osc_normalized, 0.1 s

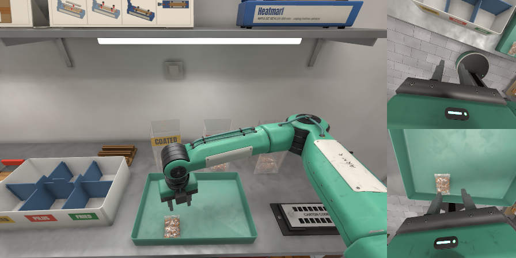R 435 -10 934, 1 -1 -100, 14 -99 1, 48. L 329 471 1125, 15 0 -99, 2 -100 0, 36. Base. Head -9 34. Camera 141 -11 1440, 81 -12 -57, -15 -99 0

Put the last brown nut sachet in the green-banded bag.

[-0.036, 0.074, -0.038, 0.003, 0.000, -0.049, 0.12, 0.000, 0.000, 0.000, 0.000, 0.000, 0.000, 0.35, 0.000, 0.000, 0.000, 0.000, 0.000]
